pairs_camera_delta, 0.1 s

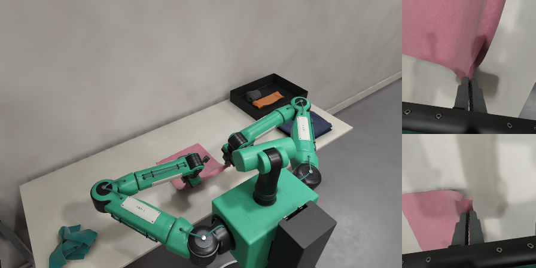R 138 153 1457, -15 56 82, 53 74 -41, 4. L -61 239 1367, -15 55 82, 54 74 -39, 4. Base. Camera 2039, -3 -76 -65

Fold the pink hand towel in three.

R: position x=+1 y=+1 z=+0 rotation rx=-0.3 ry=+0.1 rz=-0.1 grip=+2 | L: position x=+0 y=+1 z=+0 rotation rx=-0.4 ry=+0.1 rz=-0.1 grip=-4 | base forward=+0 left=+0 turn_left=+0.0
